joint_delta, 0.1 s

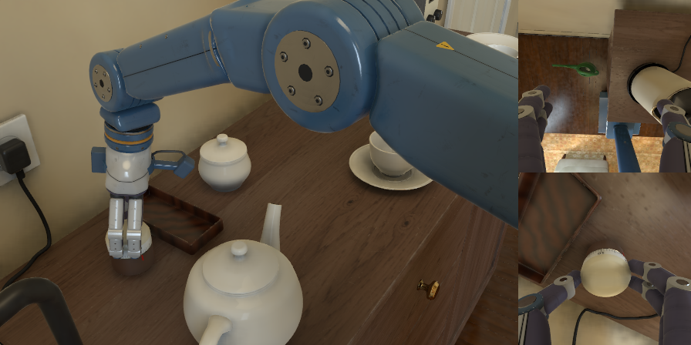R joints 108 8 42 6 -59 -143, 734 -274 56, 12 12 -99, -67 74 0, 54, tips 0 -35 145, 12 35 146, -12 36 146. L joints 136 0 51 0 -83 90, 665 225 300, 2 0 -100, 0 -100 0, 126, tips 0 75 145, 12 -74 147, -12 -74 147. Torso joints 688. Camera 218 85 560, 51 -65 -57, -80 -59 -4

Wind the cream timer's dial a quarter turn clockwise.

R478499484503502499485t500528492i500477495m500476495 L490499486500493501500
